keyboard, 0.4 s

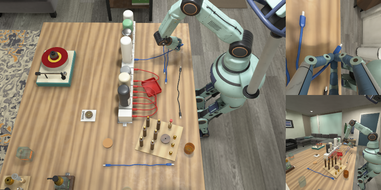R 240 1384 1196, 54 74 39, 81 -33 -48, 0, tips 0 -5 144, 4 5 144, -8 6 145. Base. Camera 1469, 0 87 50, 100 0 0

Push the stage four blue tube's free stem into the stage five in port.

> a23 w4 i1 q14 l1 middle 1 0 -2
